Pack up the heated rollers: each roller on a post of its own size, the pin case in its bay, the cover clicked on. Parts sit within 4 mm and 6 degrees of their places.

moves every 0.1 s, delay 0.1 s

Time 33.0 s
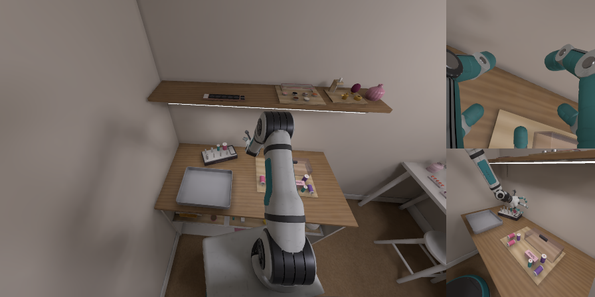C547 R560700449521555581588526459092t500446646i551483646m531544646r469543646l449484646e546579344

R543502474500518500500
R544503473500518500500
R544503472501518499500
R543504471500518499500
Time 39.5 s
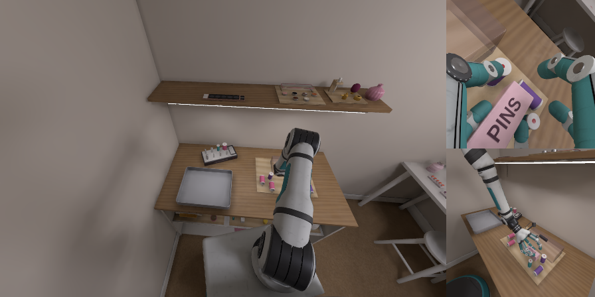C547 R641727391583554513498526403069t500457646i540487647m525534647r476535646l459486647e575599345

R499499500
hold
hold
R498492500l504506499
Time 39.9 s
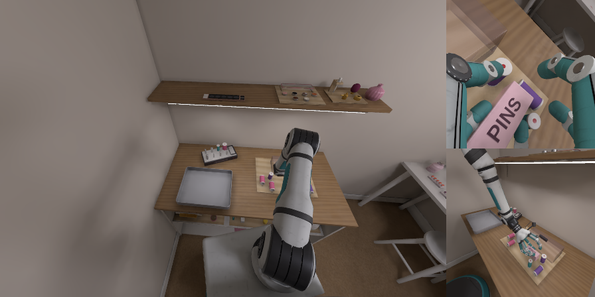C547 R641727392583554513498526403069t500457646i540487647m525534647r476535646l459486647e574599346

R496485502r498494500
R489479507500497500500
R481477513500493500500r498493499
R472476521500488500500
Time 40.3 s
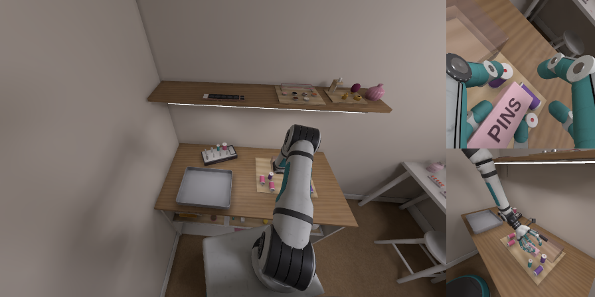C547 R639722393583554514499526403070t500457646i540487647m525534647r475535647l460487647e572595345

R466479526500484500500
R464482527500482500500r499492499
R464485527501482500500
R463488527501482501500
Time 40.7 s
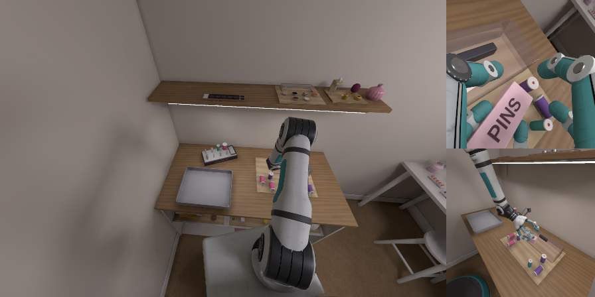C547 R623712406577554534524526406070t500457646i540487647m525534647r475535647l460486647e565586344

R463490527500481501500r500492498
R463491527500481500500
R463493526500481500500l503507498
R463494525500482500500
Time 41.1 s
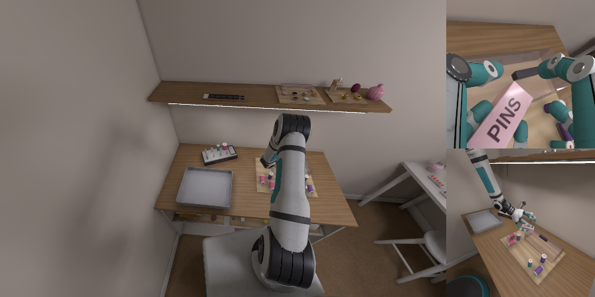C547 R607708419564554554548526416069t500457646i540487647m525534647r475535647l460486647e559581344

R463494526501481501500
R463495526501481501500l504507499
R463496525500481501500
R463497525500481500500r499492498
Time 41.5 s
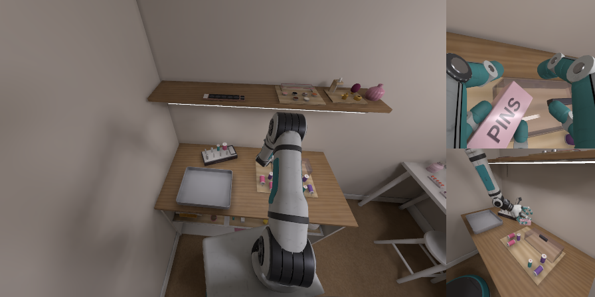C547 R590706431547554570569526433069t500457646i540487647m525534647r475534647l459486646e555580344

R463497525500481500500
R463498524500481501500
R464499523500481501500
R463500523500481501500
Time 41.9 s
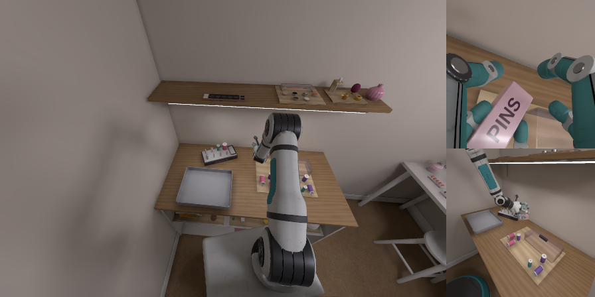C547 R575706441528555579584526452069t500457646i540487647m525534647r475534646l459486647e552581344

R463501523500481501500r499492499l505508499
R463501523501481501500
R463502523500481501500
R463504522500481501500
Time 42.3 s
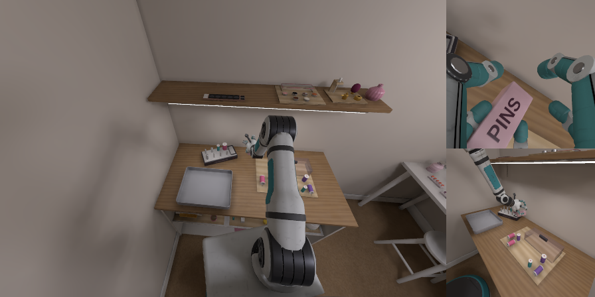C547 R556707453502555584594527480069t500457646i540487647m525534647r475535647l459487647e550585346

R463505522500481501500l505508498
R463507521500481501500
R462508522500481500500
R462512521500481500500
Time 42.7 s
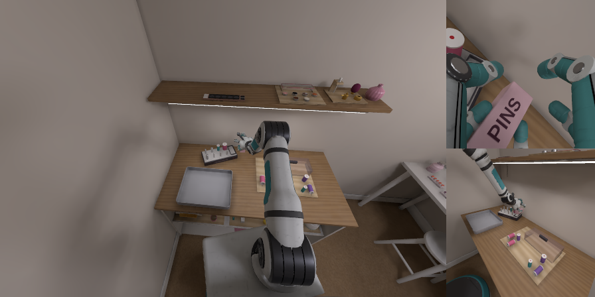C547 R538710463479555581596527507069t500457646i540487647m525534647r475535647l460487647e549593349

R464515520500482501500
R470519516500486501500r499491498
R476521512500490501500
R485519507
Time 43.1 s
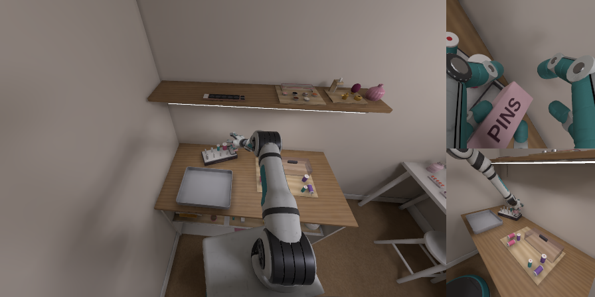C547 R525716470462556574592527527069t500457646i540487647m525534647r475535647l460487647e546607353

R494514503l505508498
R499507500
hold
hold
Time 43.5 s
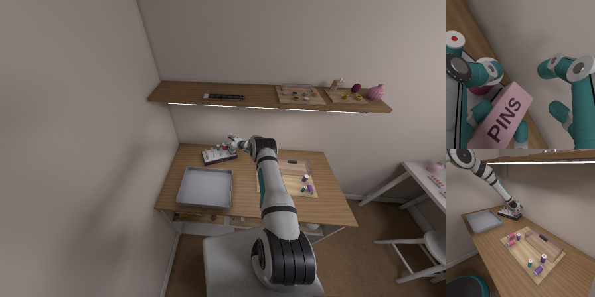C547 R520723472459555572591528531069t500457646i540487647m525534647r475535647l460487647e545617353

hold
hold
R501499499l505508497
R502499499r499490498
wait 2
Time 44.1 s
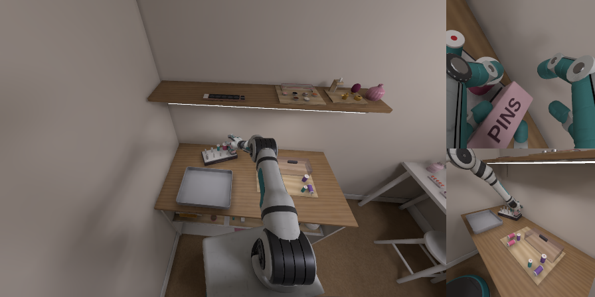C547 R520723472459555572591528531069t500457646i540487647m525534647r475535647l460487646e545617353

hold
R500498498500500499500l505508499
R499499498500500498500
R499499499500500497500
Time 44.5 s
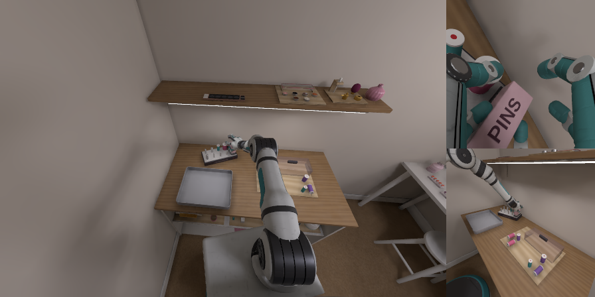C547 R520723472459556572591527531069t500457646i540487647m525534647r475535647l460487646e545617353

R499499499500500496500l505508499
R499498499500501496500
R498499498500501496500
R498499499501500496500
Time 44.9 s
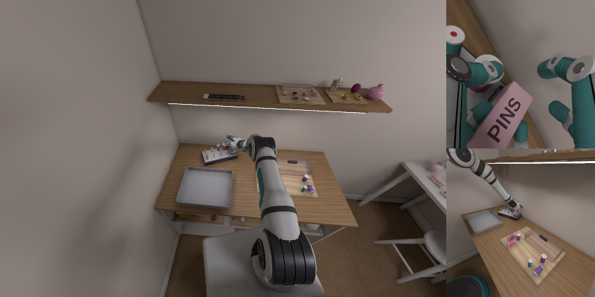C547 R520723472463558573593522530069t500457646i540487647m525534647r475535647l460487647e544616353

R498499499501500496500l505508498
R499499499500501496500r499490497
R499498499500501496500
R499499498500501496500
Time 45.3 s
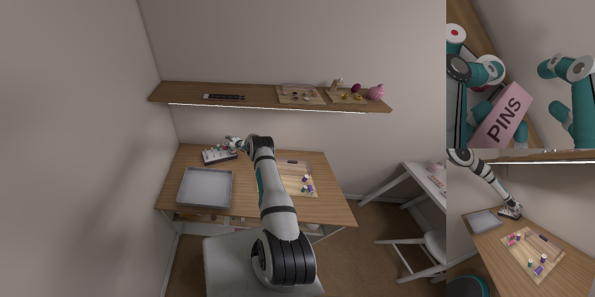C547 R519723472467560573594516530069t500457646i540487647m525534647r475534646l460487647e542615353

R499500498500501497500r499490498
R500502499
R501503499
R501503498
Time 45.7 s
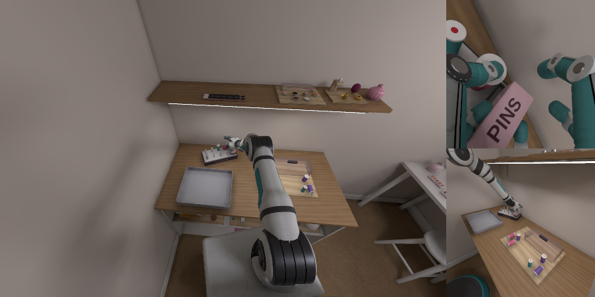C547 R519724472470561573595512529069t500457646i540487647m525534647r475534646l460487647e541614353

R500502499
R498501500
R497500501r499489499
R498499501500500501500
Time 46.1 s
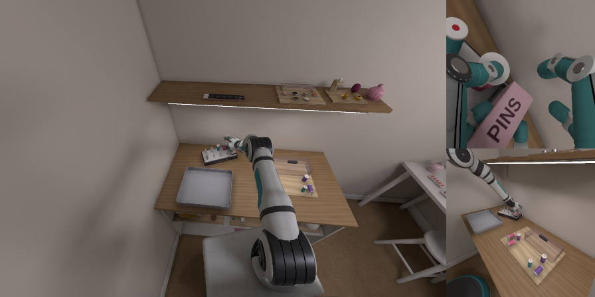C547 R518726473470561573595513529069t500457646i540487647m525534647r475534646l460487647e540616353

R501500499500500503500
R504502498501500505500l505509497
R505502498501500505500
R505502498501500505500
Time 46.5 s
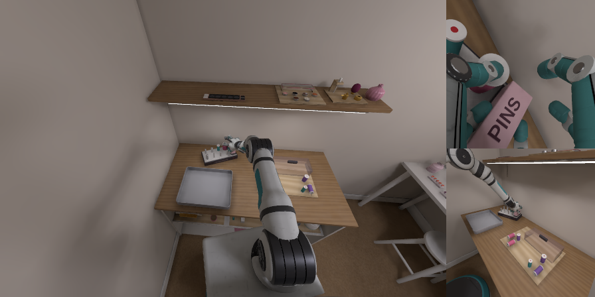C547 R519727473467559574594517529069t500457646i540487647m525534647r475534647l460487646e541618353

R505501498501500506500
R504502498
R502502499l505509498
Rr499490497
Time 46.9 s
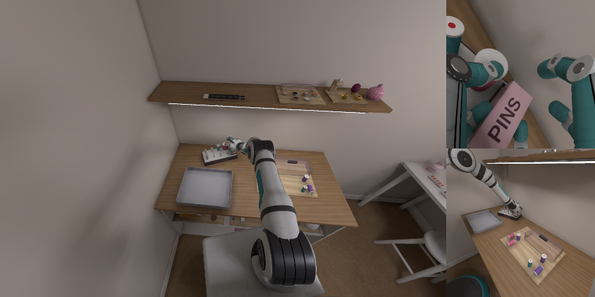C547 R520728473463556574593523529069t500457646i540487647m525534647r475534647l460487646e543620353

Rl505509499
hold
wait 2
R500498499t500496500i504499500m502503500r496493498l500508499
Rt500493500i507498500m504506500r493497498l496506499
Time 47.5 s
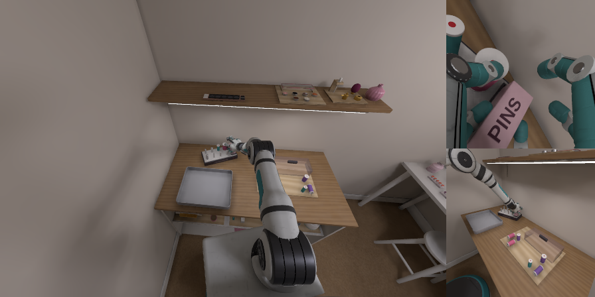C547 R520728473463556574593523529069t500457646i540487647m525534647r475534646l460487646e544621353

R500497500t500490500i510497500m506508500r490500498l491505499
R500497500t500491500i509497500m506508500r489503499l488503500
R500497500r491504500l488502500
Rr493504500l490500500
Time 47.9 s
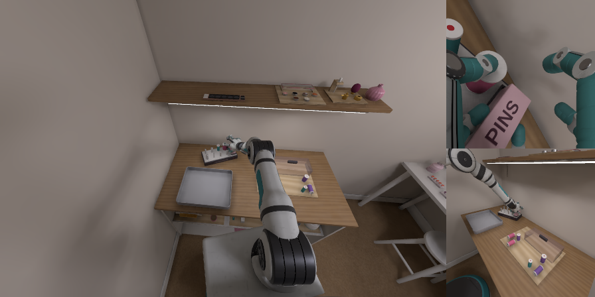C547 R520727473463556574593523529086t500448646i549484647m530542647r468537645l453488646e543620354

R500497500r495503500l493500500
R500496500r502504501l497498500
R500495500r505504501l502496500
R500495499r506503501l504495500
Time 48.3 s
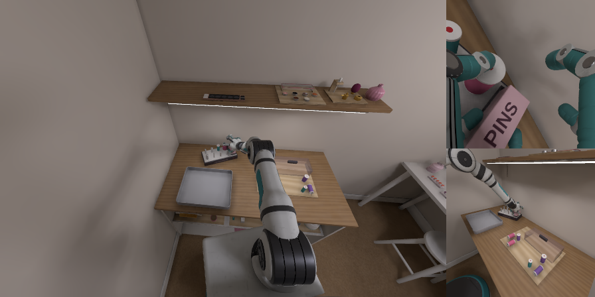C547 R520727473463556574593523529095t500445646i552483647m532544647r461541645l443488646e543620353

R500493498
R500491498
R500487499
R501484499t500502500i498501500m499499500r501499500l502500500
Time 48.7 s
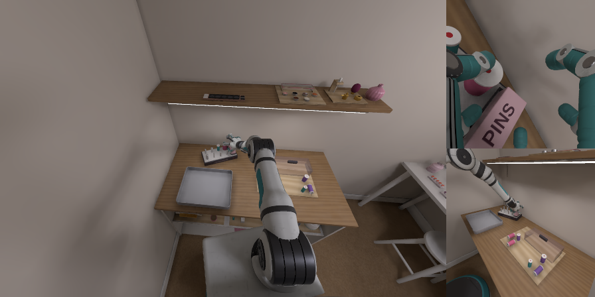C547 R519724473463556574593523529094t500445646i552483647m532544647r467545647l447483646e543618353

R505481495t500505500i495502500m497496500r503496500l505501500
R511478490500501500500
R521478482499504500500t500505500i495501500m497496500r503496500l505502500
R530481475499507500500t500505500i495501500m497496500r503496500l504502500
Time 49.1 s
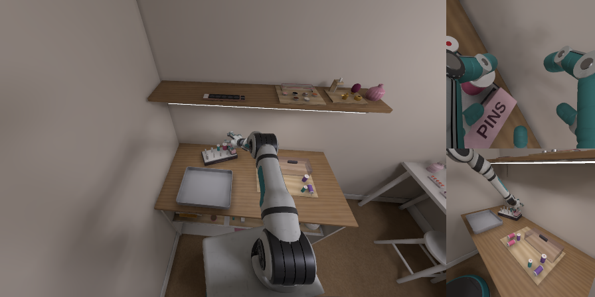C547 R522716472464556574593522528087t500449647i549484647m530542647r469542647l450484646e544609353

R536485470499509500500i496501500m497496500r503496500l504502500
R538489468498510500500t500501500m499498500r501498500l502501500
R539492468498510500500t500505499i493503499m496494499r504494499l507502499
R539494467498510500500t500501500i499500500m500499500r501499500l502500500
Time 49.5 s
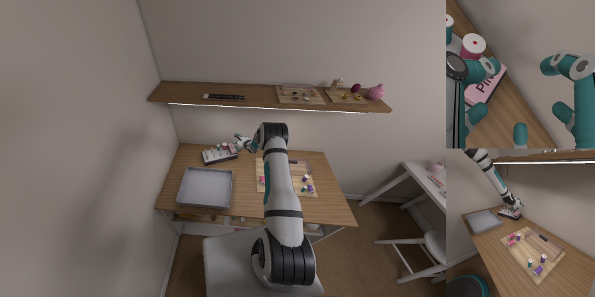C547 R534710462472557577596523518078t500453647i544485647m528538647r472538647l454485646e549593349

R539496467498511500500i501500500
R538497467499511500500m501502500
R538499467499510500500
R538500466498510500500
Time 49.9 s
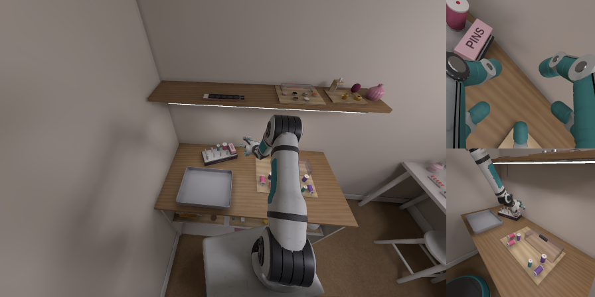C547 R553708446485559579597523500075t500455646i543486647m527537647r473537647l457486646e555583345

R538501466498510500500
R538502466499510500500
R538505466499510501500
R537506467499510501500
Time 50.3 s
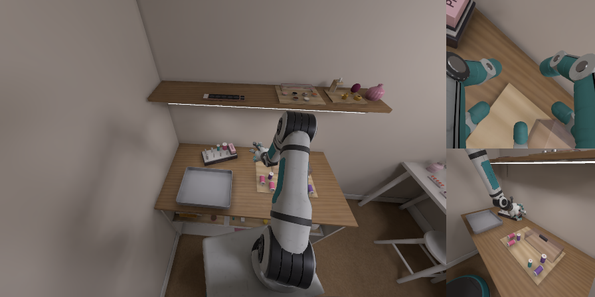C547 R568709434496561579596524487075t500455646i543486647m527537646r473537647l457486646e562578341

R536509467498510500500
R534512468498509500500
R529515472499508500500
R523516478500506500500
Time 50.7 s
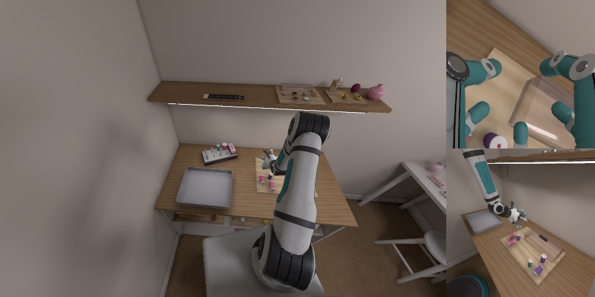C547 R586713418507563578593524472075t500455646i543486647m527537646r473537647l457486646e570577338

R514515486
R507512493
R502507497
R500502498
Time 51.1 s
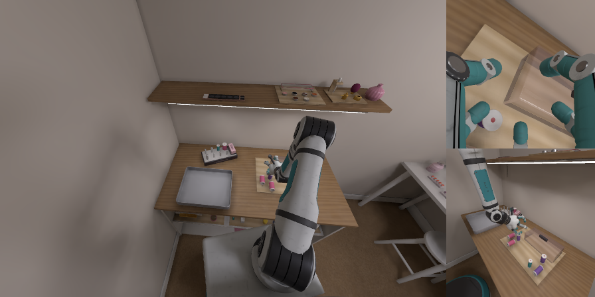C547 R592719412511563577591524467075t500455646i543486647m527537646r473537647l457486646e575582339

hold
hold
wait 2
R499499500
hold
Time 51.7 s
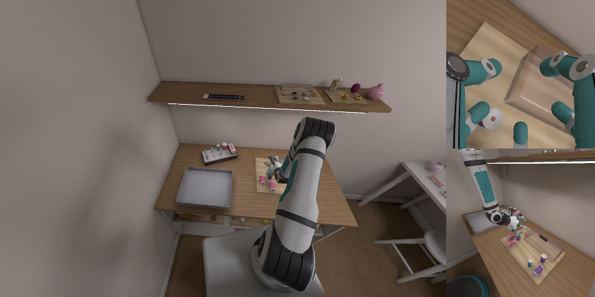C547 R593721411512563577591524467075t500455646i543486647m527537646r473537647l457486646e575583339

hold
hold
R500504498499501500500
R500511498
R500516498
